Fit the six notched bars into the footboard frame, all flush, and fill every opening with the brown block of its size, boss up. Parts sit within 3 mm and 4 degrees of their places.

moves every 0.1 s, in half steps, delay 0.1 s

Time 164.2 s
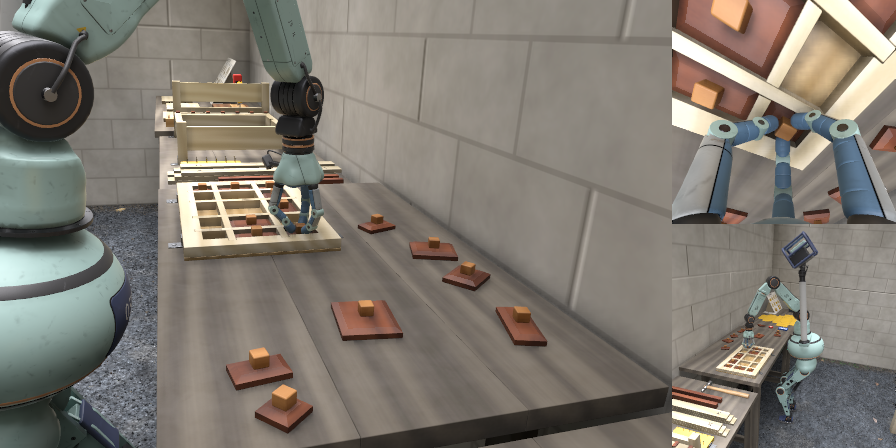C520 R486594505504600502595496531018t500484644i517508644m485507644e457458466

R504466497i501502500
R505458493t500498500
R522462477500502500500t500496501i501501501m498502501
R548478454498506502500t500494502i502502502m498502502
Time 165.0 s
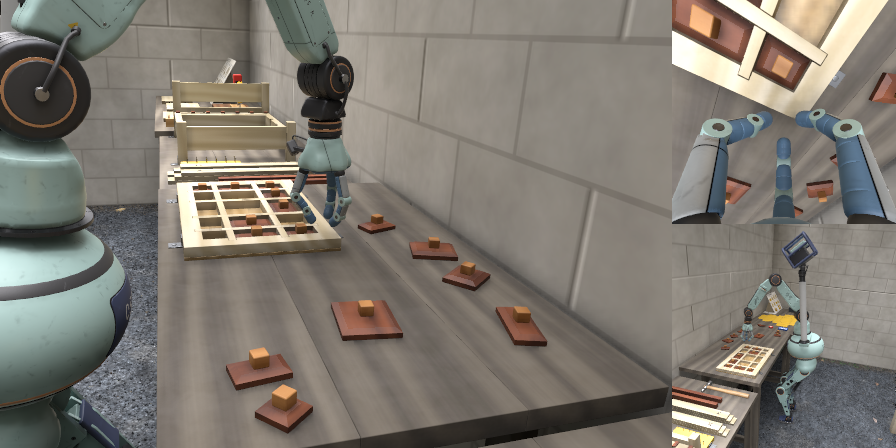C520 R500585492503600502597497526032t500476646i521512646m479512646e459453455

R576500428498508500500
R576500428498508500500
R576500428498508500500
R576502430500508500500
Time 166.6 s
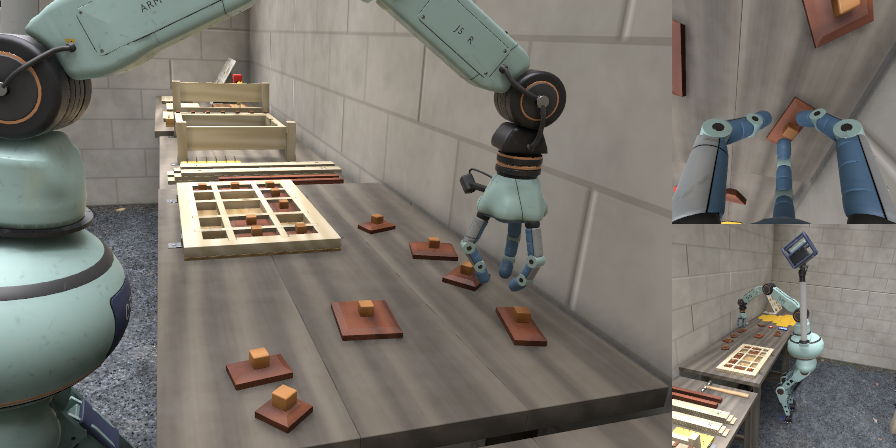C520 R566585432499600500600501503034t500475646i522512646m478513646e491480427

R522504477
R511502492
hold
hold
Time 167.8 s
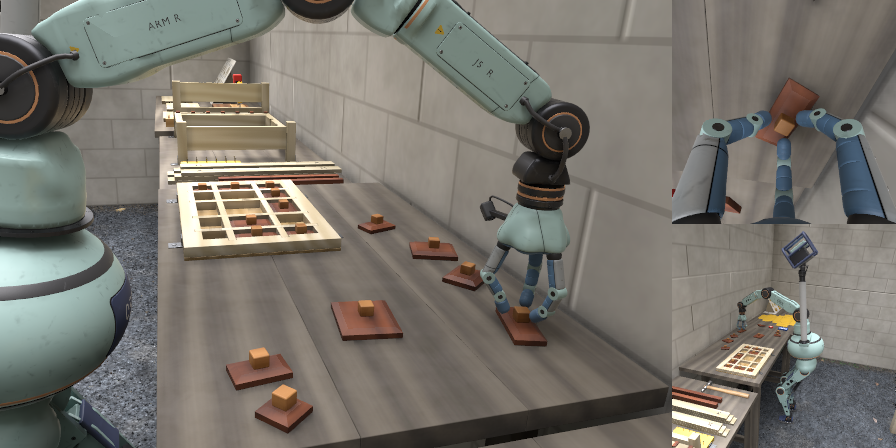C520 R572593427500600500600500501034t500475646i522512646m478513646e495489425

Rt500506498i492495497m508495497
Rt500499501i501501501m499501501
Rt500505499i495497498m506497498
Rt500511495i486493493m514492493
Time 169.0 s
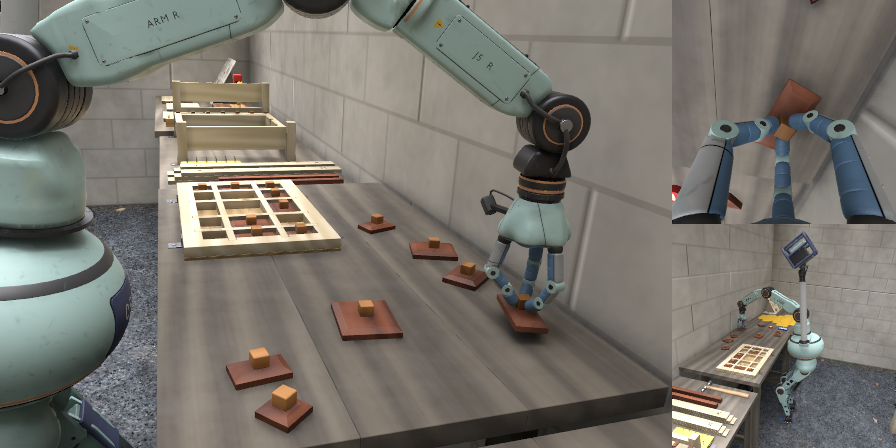C520 R572591427500600500600500501015t500486643i515506644m485506644e495487425

R500450500
R500470500i475490484
R500490500
hold
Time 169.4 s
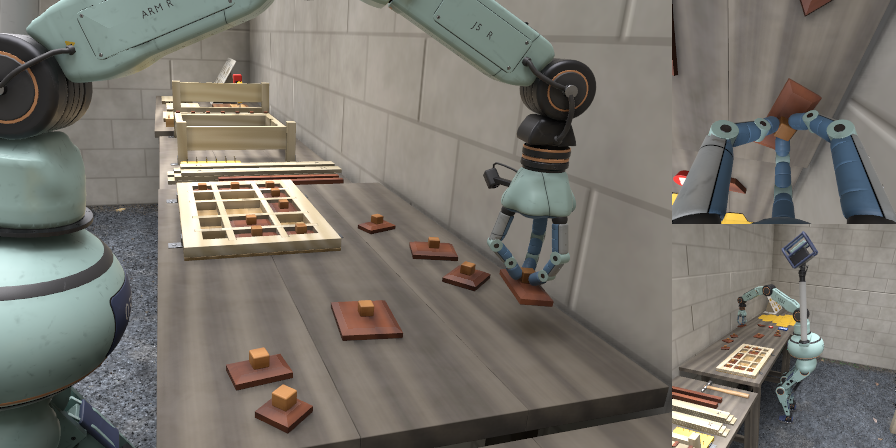C520 R572581428500600500600500501015t500486643i515506644m485507644e492482425

hold
R475500519
R447500541500498498500t500513493i474490483m526490483
R426498559500494498500
R417498567500494498500
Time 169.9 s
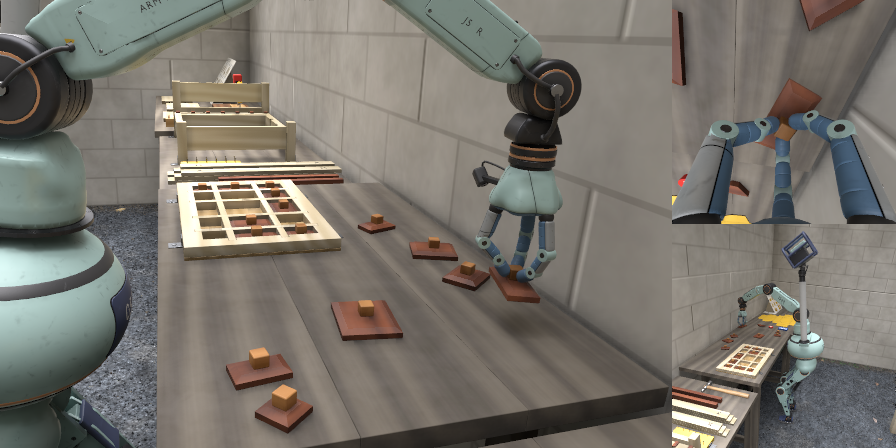C520 R566581431501600500600499501015t500486643i515506644m485507644e489477427

R415500568500494498500
R413500568500494498500
R412500570500494498500
R414500570500496498500i474491483m526491483
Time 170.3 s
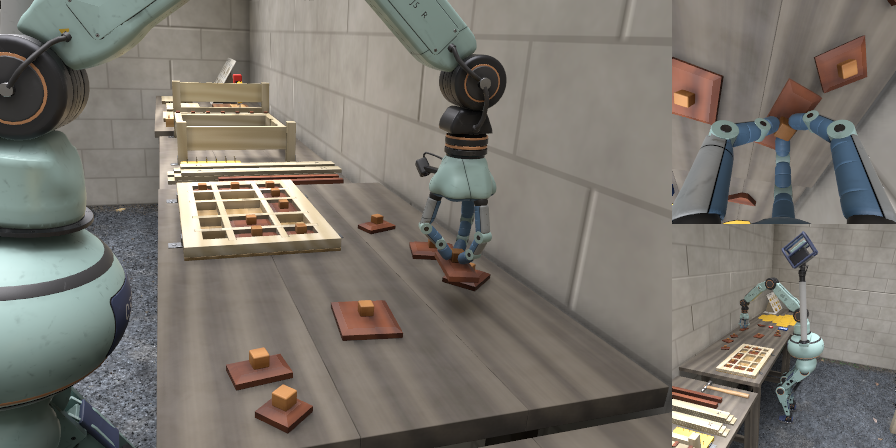C520 R548581446503600499600497506015t500486643i515506644m485507644e479463434

R413500568500496498500
R413500568500494498500
R414500570500494498500
R414500570500494498500
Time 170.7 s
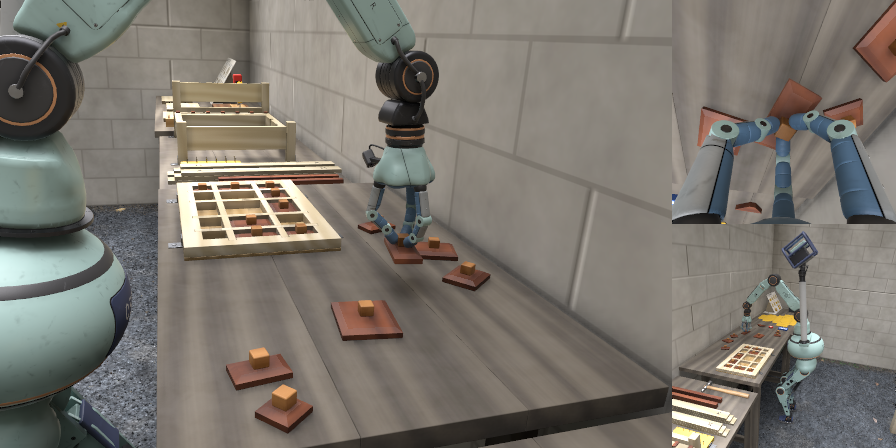C520 R528581460506600499599494510015t500486643i515507644m485507644e469455440

R414500570
R413500568502496500500t500512494i473491482m527491482
R413500568500494498500
R413500568500494498500
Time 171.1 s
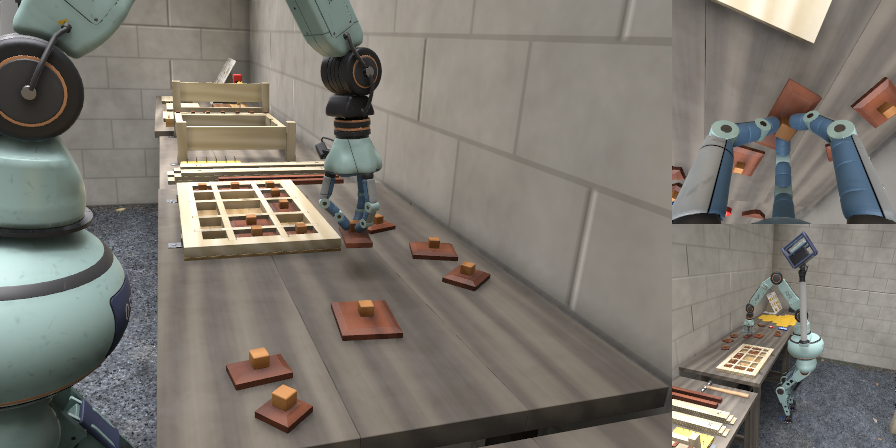C520 R509581475508600499599493513015t500486643i515507644m485507644e460450447

R413500568500494498500
R413500568500494498500
R414500570500494498500
R414500570502494498500
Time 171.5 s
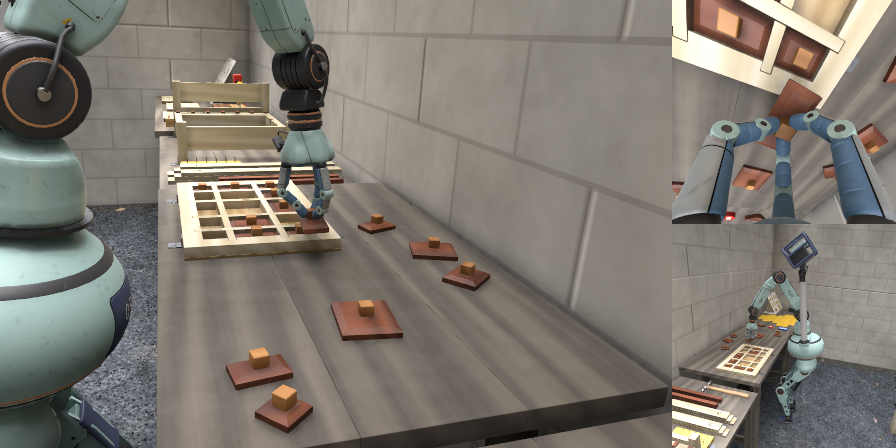C520 R490581490510599498598490518015t500486643i515507644m485507644e451447453

R413500568t500511495i472491482m528491482
R413500568500496500500
R414500570500494498500
R414500570500494498500
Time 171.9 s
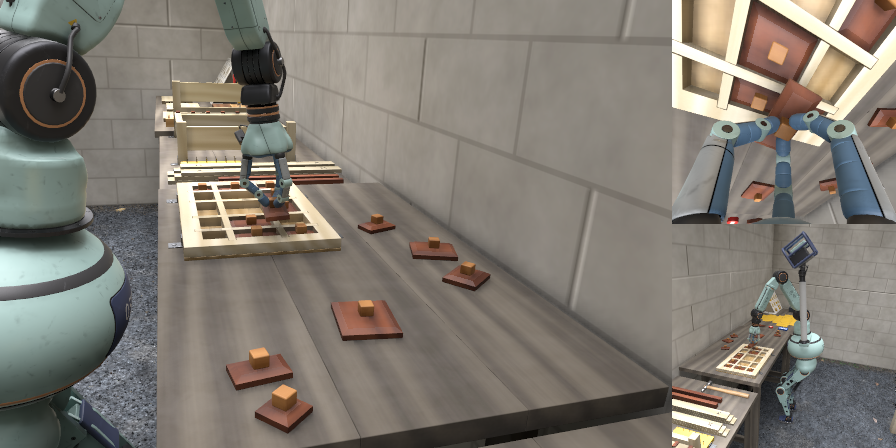C520 R471581504512599498597488521015t500486644i515507644m485507644e443447461

R412500570500494498500
R413500568500494498500
R415502568500494498500
R417502565
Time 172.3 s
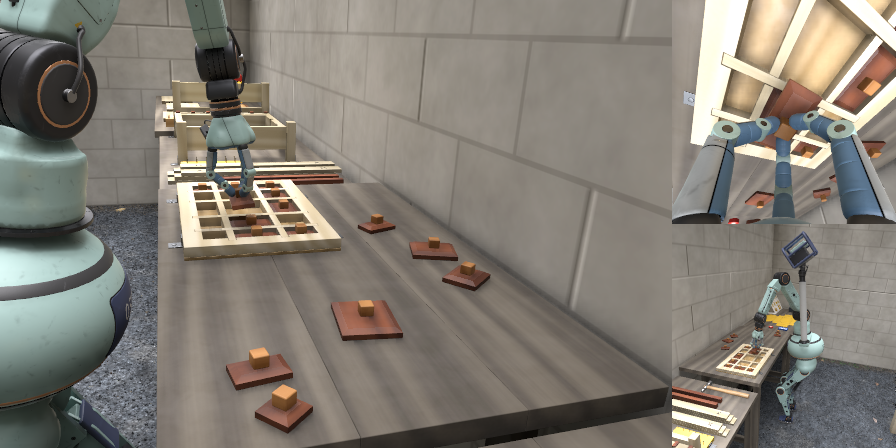C520 R452581519515599498596486526015t500486644i515507644m485507644e434448470

R430506557500496500500
R443514544500496500500t500510494i471491481m528491481
R465524527
R486526513502498500500
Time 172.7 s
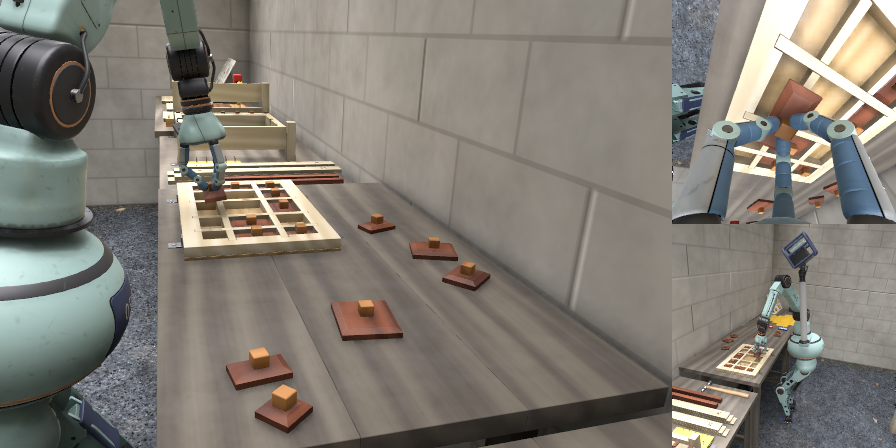C520 R436582531516599498595485529015t500486644i515507644m485507644e427453478

R497518505
Rt500509495i471492481m529491481
hold
hold
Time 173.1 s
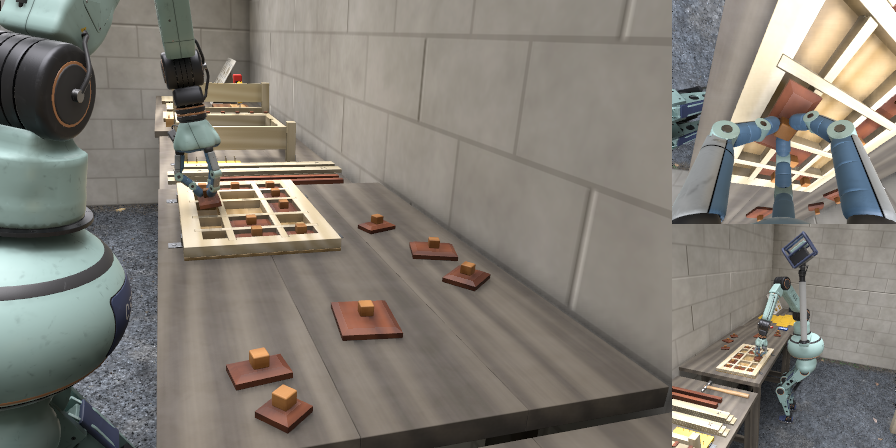C520 R434586533516599499594485529015t500486643i515507644m485507644e426455481

hold
R500510498498500502500
R496520499i470492480m529491480
R493516504500500502500
R491508506500500502500
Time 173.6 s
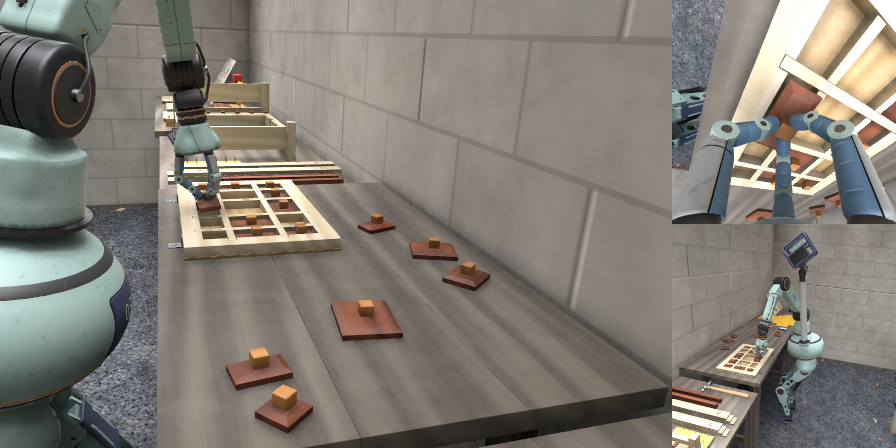C520 R434588533515599498594486530015t500486643i515507644m485507644e426456482

R494508503502500508500m529492481
R502512500503500514500t500508496i471492481
R506516499503500518500m528492482
R506520499503500518500i472492482m530491480
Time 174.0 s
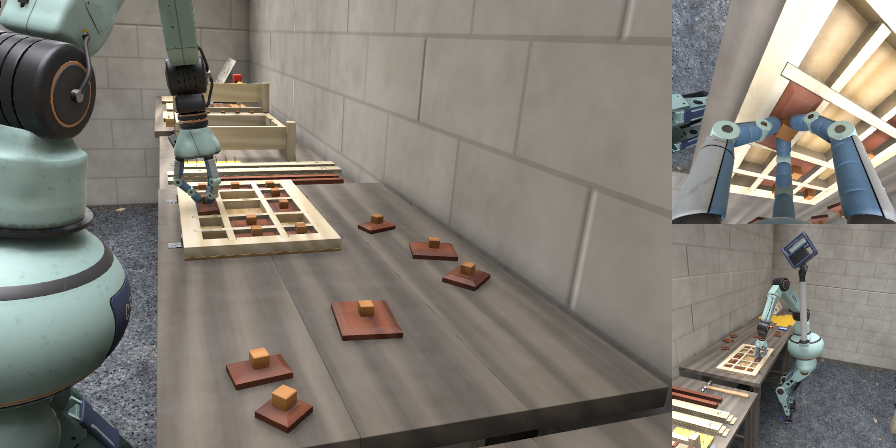C520 R433590533510600499595491529015t500487643i514508644m485508644e428457483

R504518497i471491481
R502514498501500504500
R502508500i471492481
hold
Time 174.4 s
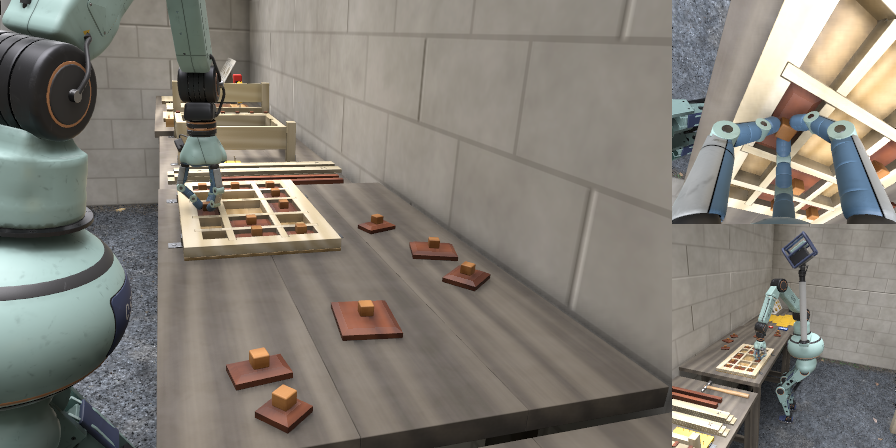C520 R433594533502600500596498530015t500487643i514508644m485508644e431459484

Rm529492481
hold
Rm530492480
Rt500507497
hold
Rm529492481
Rt500505497i479491487m521491487
Rt500502499i492498496m509498496
Rt500499500i501501500m499501500
Rt500499500
R500500500
R500488500t500497500i501501500m499501500
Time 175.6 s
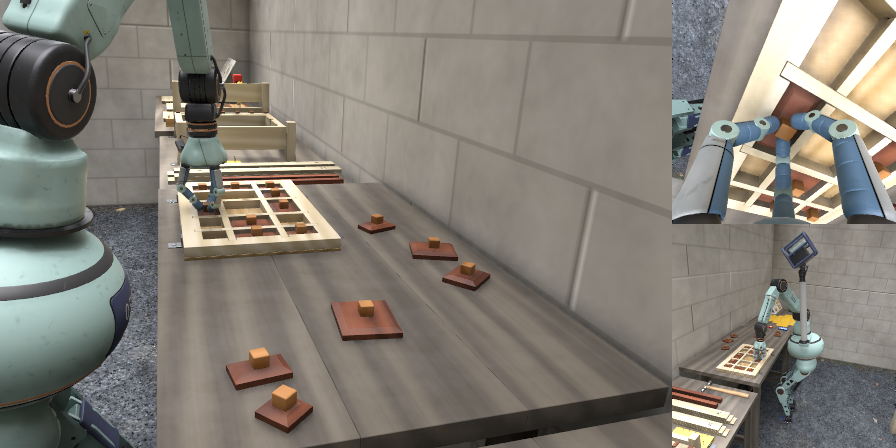C520 R434594533502600501596498529019t500486643i517508644m483508644e431459484

R500474498t500497500i501502500m499502500
R502460491i501502500m499502500
R506456480500498500500t500497501
R517470452500494500500t500495502i502502501m498501501
